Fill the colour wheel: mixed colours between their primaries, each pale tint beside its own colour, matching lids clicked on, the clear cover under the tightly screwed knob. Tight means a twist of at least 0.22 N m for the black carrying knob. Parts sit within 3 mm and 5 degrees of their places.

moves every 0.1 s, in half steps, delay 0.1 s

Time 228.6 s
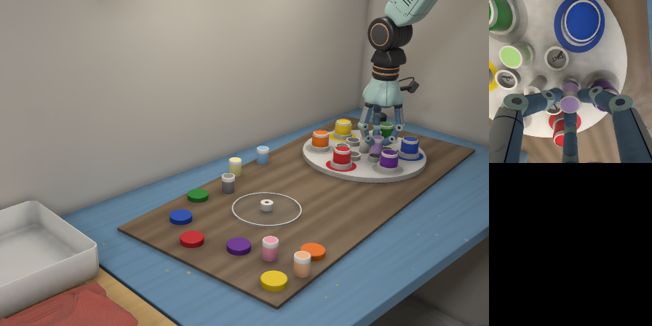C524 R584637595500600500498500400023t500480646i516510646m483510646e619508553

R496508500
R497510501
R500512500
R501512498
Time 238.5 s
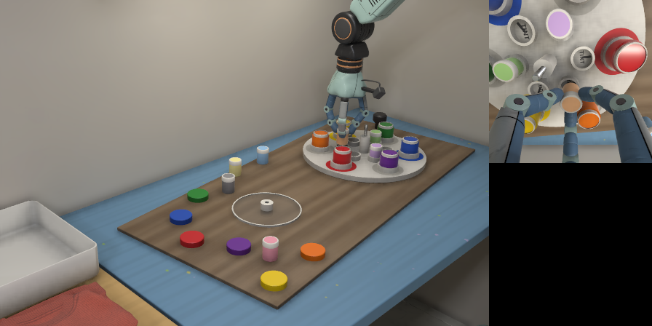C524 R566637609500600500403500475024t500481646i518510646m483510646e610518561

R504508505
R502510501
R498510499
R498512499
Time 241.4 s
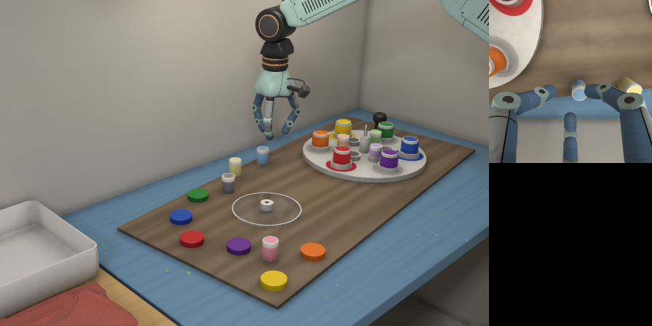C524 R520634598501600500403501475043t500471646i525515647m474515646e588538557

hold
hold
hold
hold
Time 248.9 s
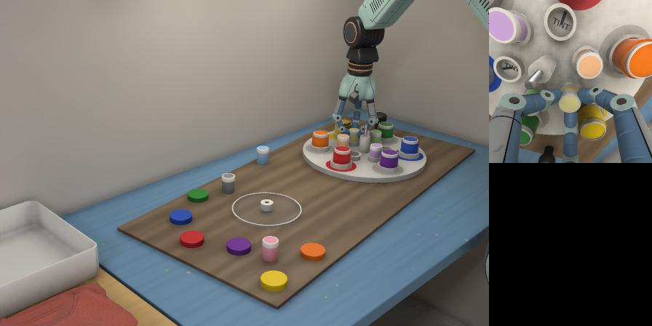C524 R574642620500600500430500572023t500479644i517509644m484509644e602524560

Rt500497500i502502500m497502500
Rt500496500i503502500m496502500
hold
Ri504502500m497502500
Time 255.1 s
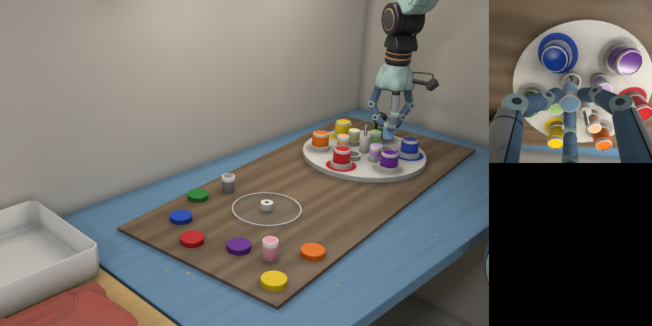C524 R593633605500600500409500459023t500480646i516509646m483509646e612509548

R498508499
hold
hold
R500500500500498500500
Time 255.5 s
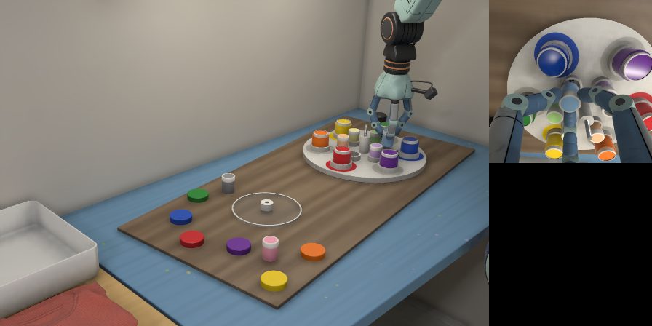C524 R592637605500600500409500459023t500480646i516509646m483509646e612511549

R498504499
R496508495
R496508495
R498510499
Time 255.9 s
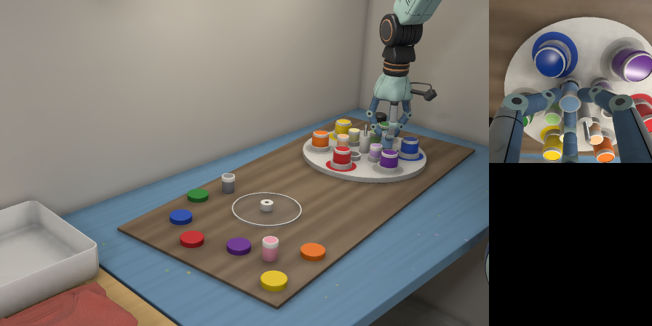C524 R592638605500600500409500458023t500480646i516509646m483509646e611511550

R500512500
R500510500
R500510500
R502512501
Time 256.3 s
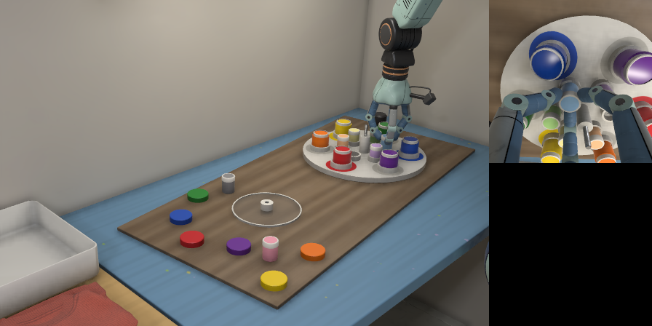C524 R592640605500600500409500458023t500480646i516509646m483509646e610512551

R502512501t500514494i483489490m518489490
Rt500506498i493495497m508495497
R500502500t500499500i500501500m499500500
Rt500497500i502502500m498501500
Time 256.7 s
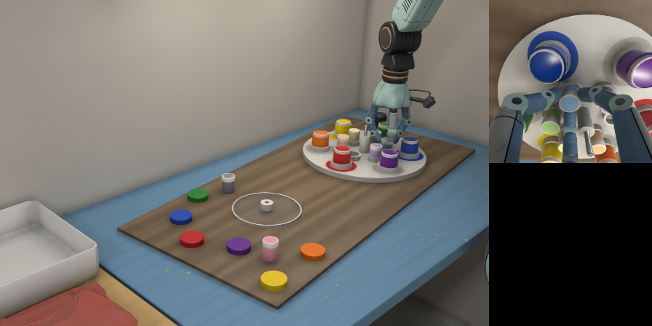C524 R592642605500600500409500458024t500479646i517509646m482509646e610513552

Rt500496500i504502500m496502500
Rt500494500i506504500m495504500
Ri506504500m495504500
hold
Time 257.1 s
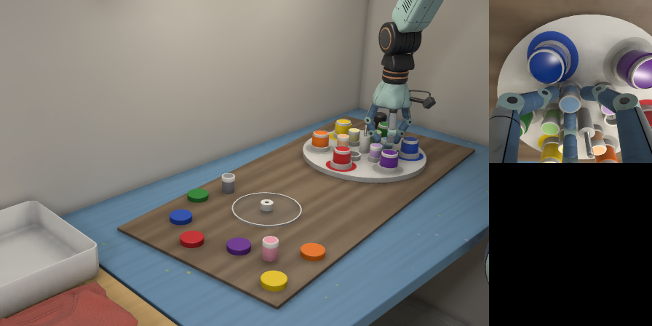C524 R592642605500600500409500458035t500474646i522512646m478512646e610513552

hold
hold
Ri500500501
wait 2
R500472500
R498442499t500499501i501500500m499501501
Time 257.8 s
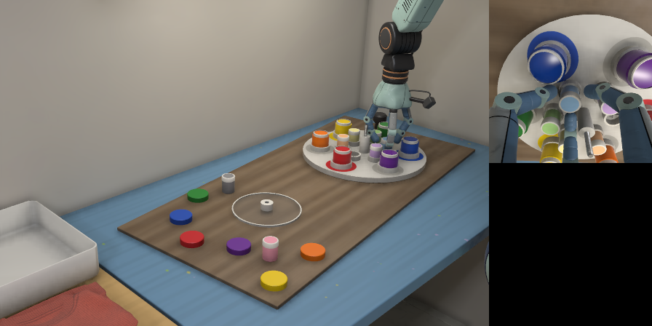C524 R592642605500600500409500458041t500472646i525514647m475514646e610513552

R491424488
R481422473t500499500
R464452446
R448490423
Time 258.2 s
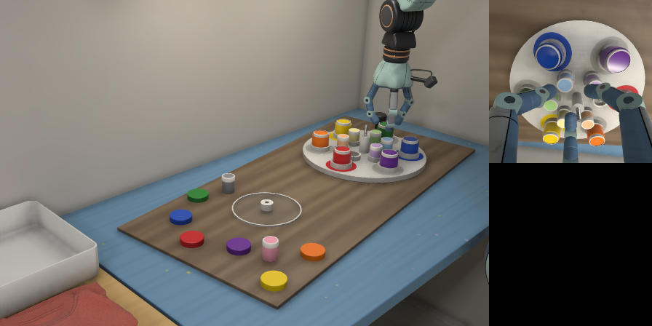C524 R590627602500600501409500459043t500471647i525514647m474515647e613506542

R441508411
R439510410
R441510411
R441508411
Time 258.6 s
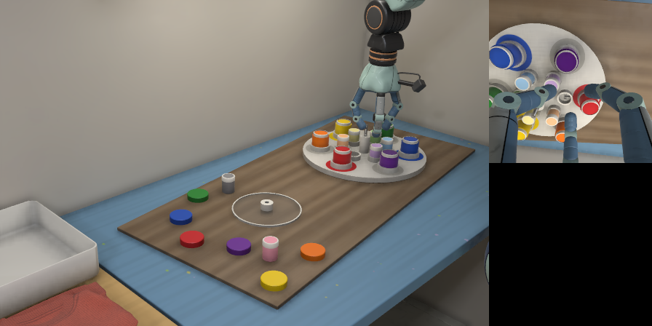C524 R578627584500600501409501458043t500471646i526514647m474515647e610502533

R439508410
R441510411497500501500
R441510411
R441510411
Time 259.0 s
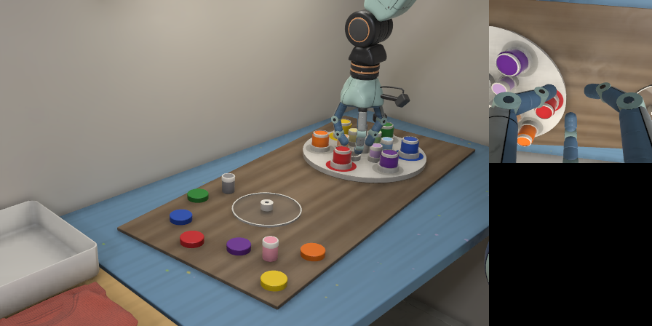C524 R565629564501600501409501458043t500471646i526514647m474515647e607501526

R439510410
R439510410
R441510411
R443510412
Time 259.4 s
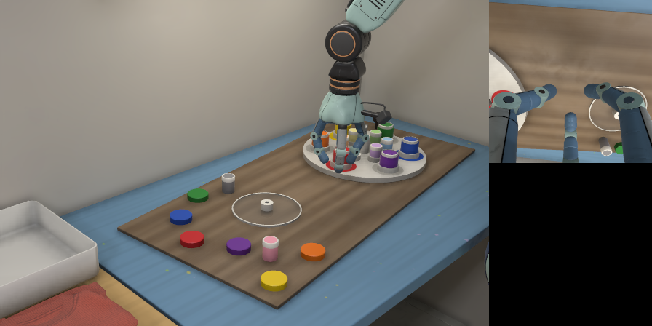C524 R551631545501600501409501459043t500471646i526514647m474515647e601502521

R441510411
R439510410
R441510411
R439510410497500501500
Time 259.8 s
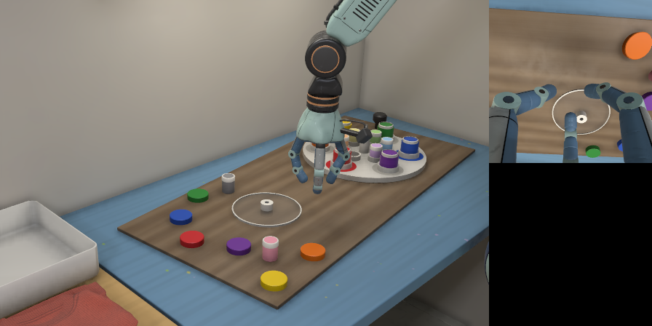C524 R539633526500600501409501459043t500471646i526514647m474515647e593505516

R440510413
R442510414
R445510416
R450508424
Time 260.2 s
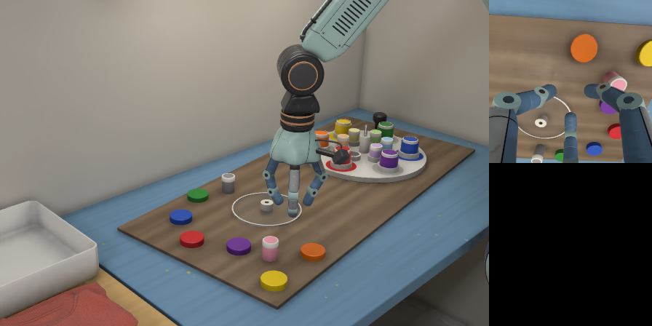C524 R525635507501600501409501459043t500471646i526514647m474515647e584510508

R459506440
R472504458
R486502477
hold
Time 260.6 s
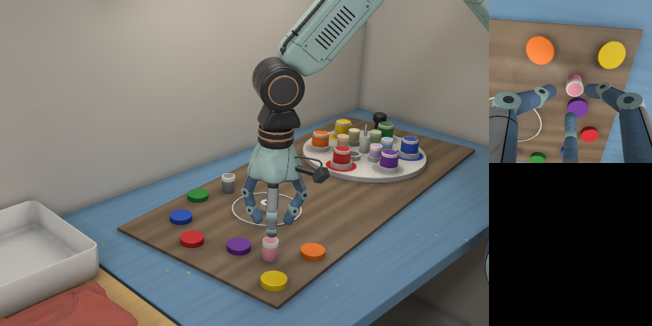C524 R516637493501600501409501459043t500471646i526514647m474515647e578514502

hold
hold
R501518503
R502534504
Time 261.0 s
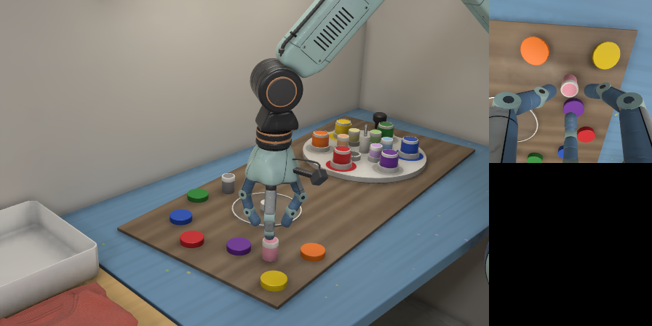C524 R516637492500600500409500459043t500471646i526514647m474515647e577514502

R502536501
R500530500t500505500i495497499m505497499
R502522501t500510500
R502512501t500505500i495498500m505497500
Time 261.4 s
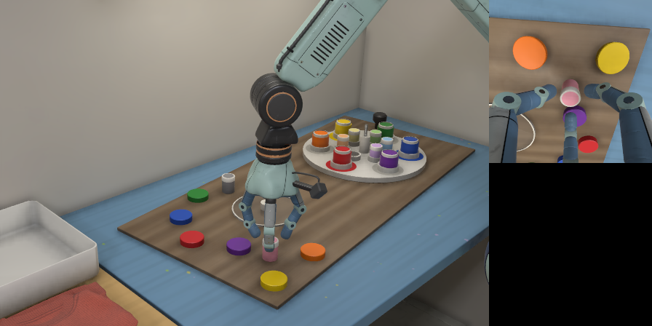C524 R516644492500600500409500459042t500471646i525514647m475515647e574518502

R500504500t500505500i496498500m504497500
Ri496498500m504497500
Rt500502499i497498499m503498499
Rt500510496i488493494m512493494
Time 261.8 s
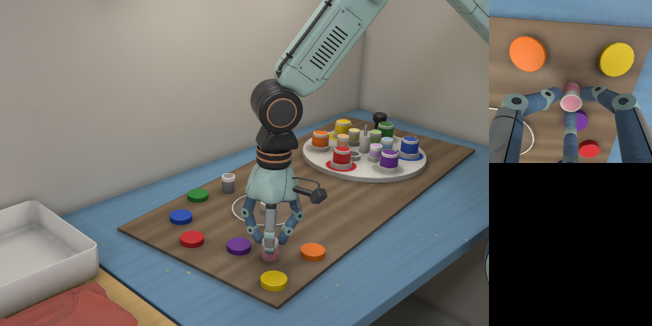C524 R516645493500600500409500459028t500479647i519511647m481511647e573519502

Rt500515493i482489490m518490490
hold
R500496500i483490491m517490491
R502474501t500514494
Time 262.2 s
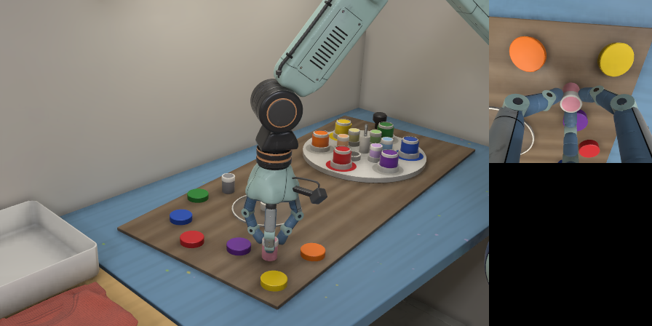C524 R516645493500600500409500459024t500481646i517510645m483510646e573519502

R505448508
R517440534t500514493m517490490
R530444562
R538454581500498500500
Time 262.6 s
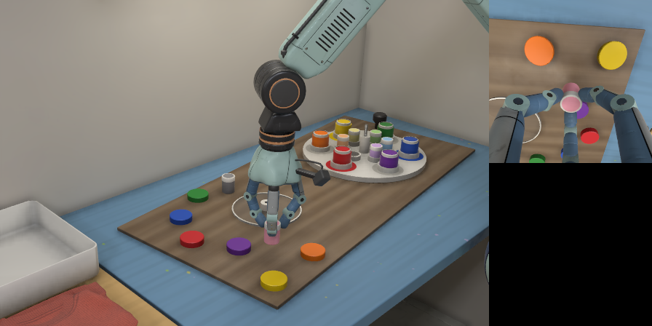C524 R518636496500600500409500459023t500481646i517510645m483510646e579513504

R544464587t500516493i481488489m519488489
R546468590t500517492i479488488m520487488
R545468589501498498500
R545466589i480488488
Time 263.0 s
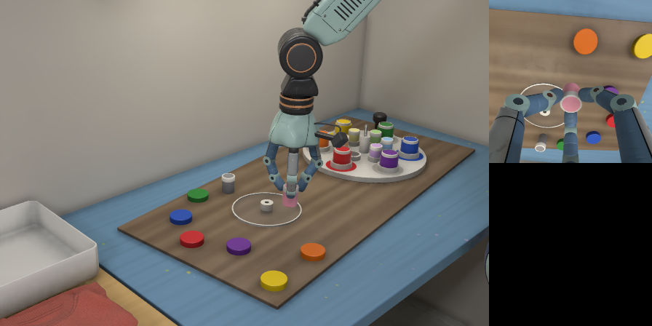C524 R527627514499600500409499458023t500481646i517510645m483510645e590506511

R546466588501498498500t500516492i481488489m520488489
R547468589
R545470589503498499500
R545480592t500515492i482489489m519489489
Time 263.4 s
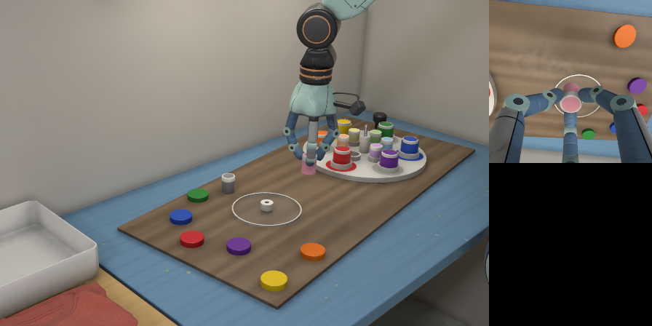C524 R538620533500600499410499456023t500481646i517510645m483510646e601501516

R547492593
R547506593501498498500t500515493i482489490m518489490
R547516593m519488489
R547520593502498501500t500516492i481488489m520488488
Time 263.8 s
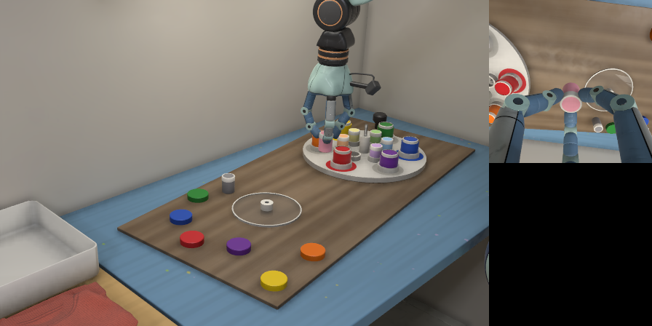C524 R549618556500600499411500455023t500481646i517510645m483510646e606500523

R547520593
R547520593503498499500
R546520595
R549520594501498498500m519488489
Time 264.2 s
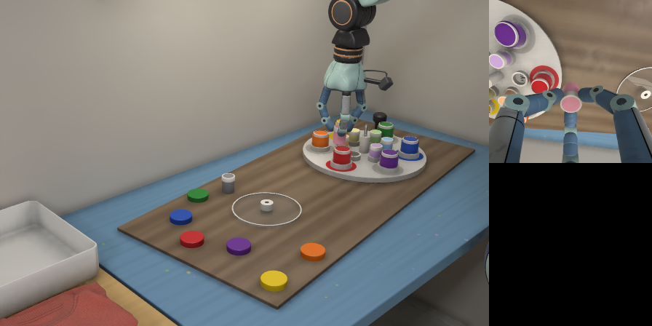C524 R559622574499600499411499454023t500481646i517510645m483510646e606502529

R546524590
R538536576503498499500
R529548557
R515550530
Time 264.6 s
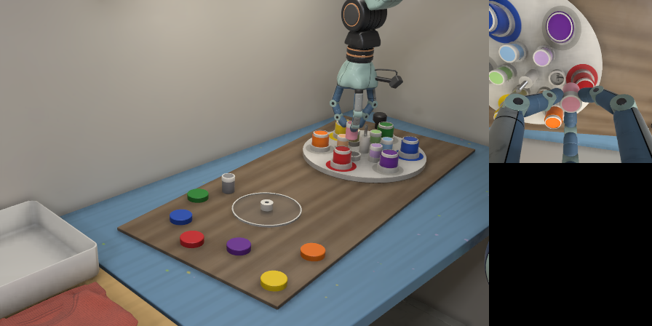C524 R569628593500600499412499453023t500481646i517510645m483510646e605508540

R504546509
R500526500
R500508500
R500500500
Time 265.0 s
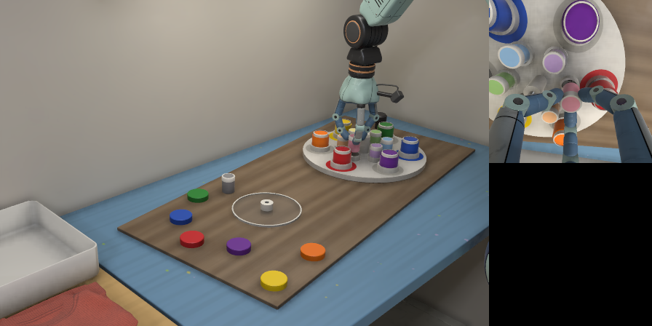C524 R571637596500600500412500452023t500481646i517510645m483510646e603512546

hold
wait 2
R501502503
R502506504
R502508504i482489490m518488489
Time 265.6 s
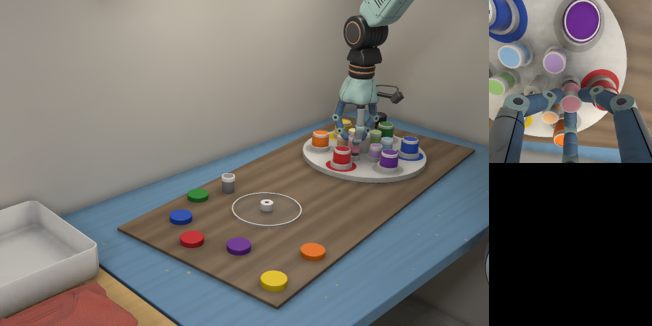C524 R571637597500600500412500452023t500481646i517510645m483510646e603513546

R501510503
R500512500
R500512500
R500510500
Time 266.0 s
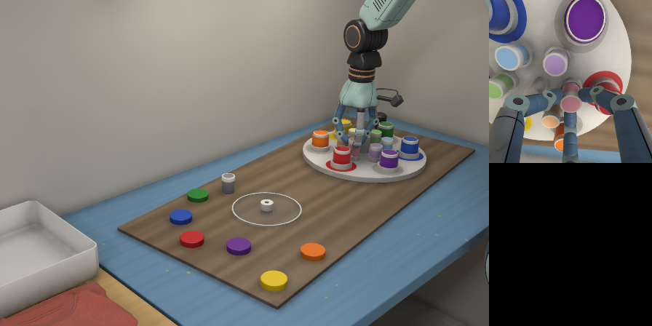C524 R571640597500600500412500452023t500481646i517510645m483510646e602514547

R500510500
R498512499t500515492i483489490
R498508499t500507497i491494496m509494496
Rt500499500i500500501m500500501
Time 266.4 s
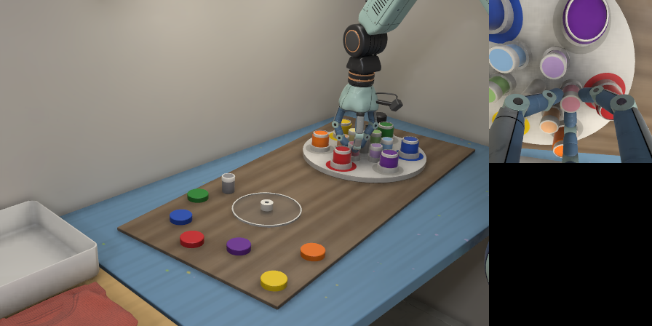C524 R571642597500600500412500452023t500481646i517510645m483510646e601515548

Rt500498500i502501500m498501500
R502502501t500496500i504502500m496502500
Rt500494500i505503499m495503499
Rt500494500i506503500m495503500
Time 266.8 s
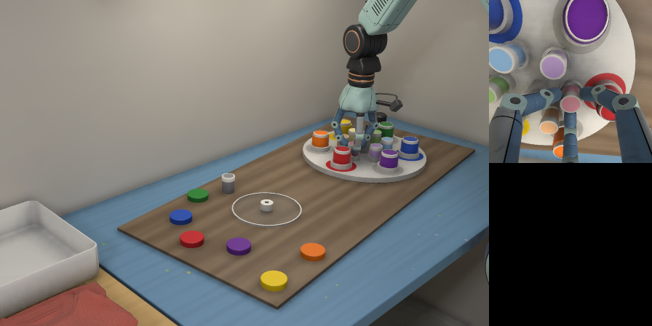C524 R571642597500600500412500452030t500477646i520512646m480511646e601515548

Ri503502501
Rt500498501
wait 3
R498496499
R497474493
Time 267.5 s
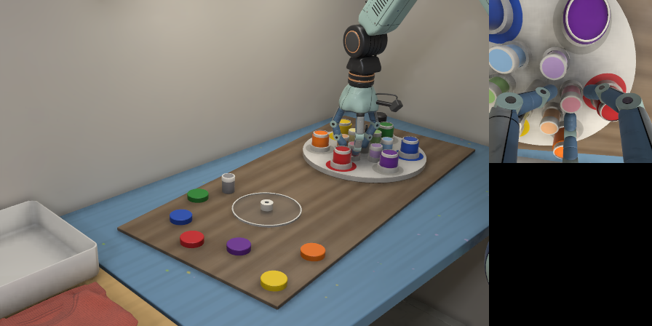C524 R571642597500600500412500452040t500472647i524514647m476514646e601515548

R490452485t500494500i505503500m495503501
R470454457t500491500i508505500m492505501
R451468429
R441478416m496503500
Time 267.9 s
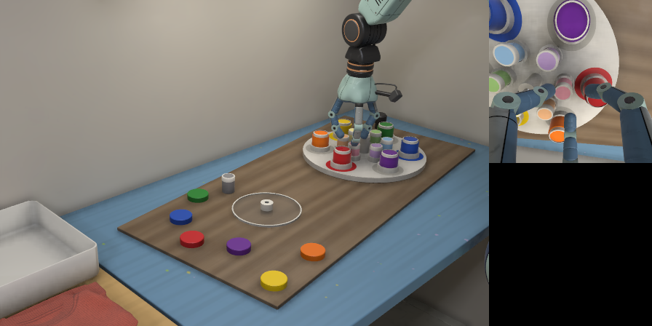C524 R568635593500600500412500453049t500467647i527516647m472516647e603511543

R439484415i502501500
R439486415
R439484415
R440484413
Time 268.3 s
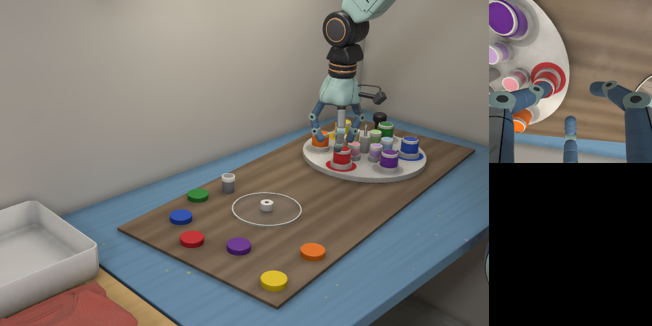C524 R555631574500600501412501453058t500463647i532519647m468519647e600507533

R442486414497500501500
R442486414
R441488416
R439498415
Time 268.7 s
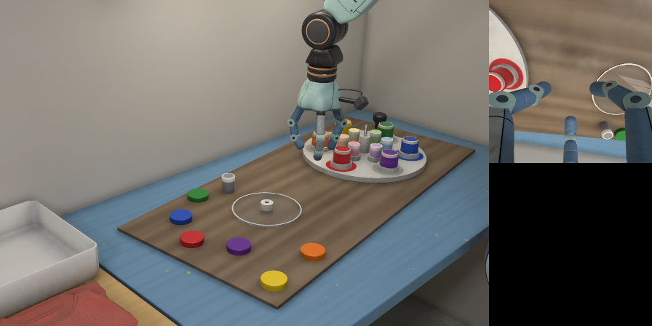C524 R540627553500600501412500453058t500463647i532519647m468519647e596506524

R440508413
R442516414
R441518416
R441520416
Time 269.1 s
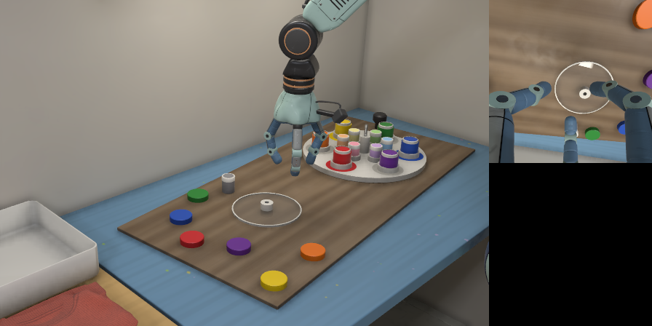C524 R528628537500600501412501453058t500463647i532519647m468519647e590508519

R442520417
R442520417
R443518415
R446518419
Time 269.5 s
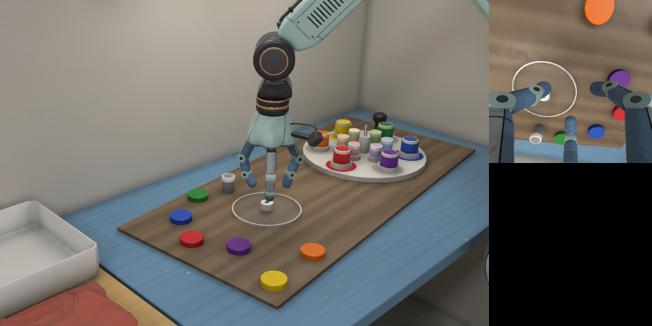C524 R515633518500600501412501453058t500463647i532519647m468519647e580514513

R450516428
R459514443
R471510459
R484504479
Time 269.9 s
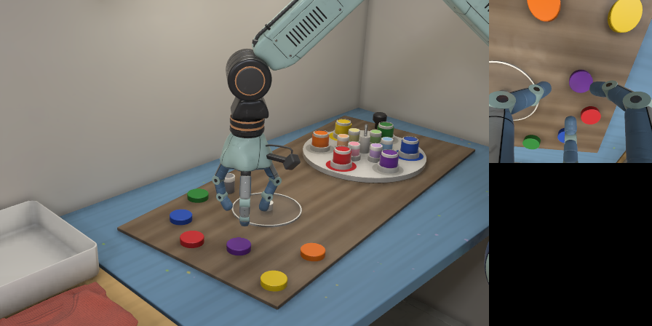C524 R504636503500600501412501453058t500463647i532519647m468519647e572520506

R497500493
hold
hold
R499530502
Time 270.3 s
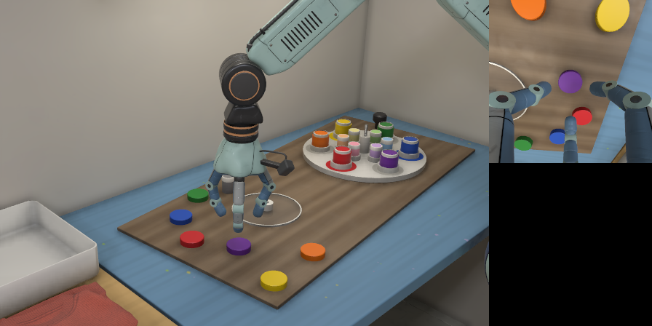C524 R502637500500600500412500453058t500463647i532519647m468519647e571522505

R499558502
R500564500
R500554500t500507500i495497500m506497500
R502536501t500503499i497498499m503498499
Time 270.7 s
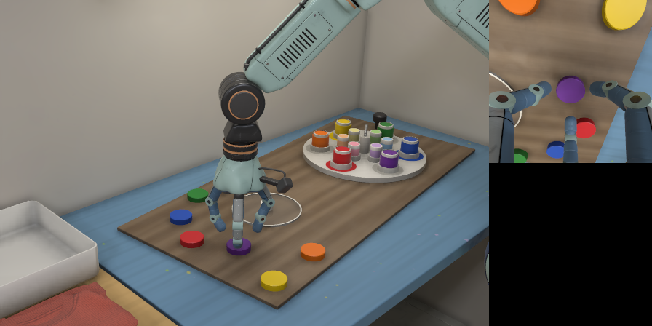C524 R502646500500600500412500453058t500463647i532519647m468519647e567526505

R500518500t500508498i491494497m509494497
R500508500t500506500i496497500m504497500
Rt500504501
Rt500499500i501501501m499501501
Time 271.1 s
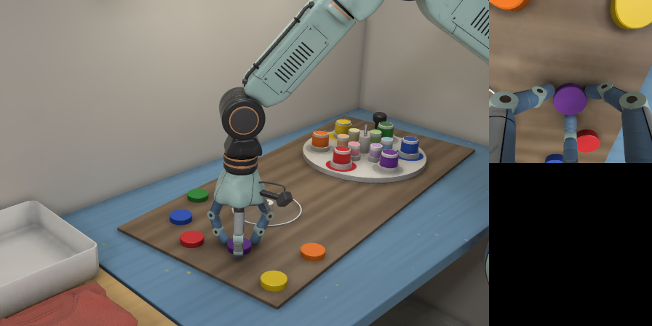C524 R502651500500600500412500453043t500469646i525514645m475514645e564529505

Rt500505498i493496497m507496497
Rt500511496i485492494m515492494
Rt500515495i482490492m518490492
R498498499i484491493m516491493
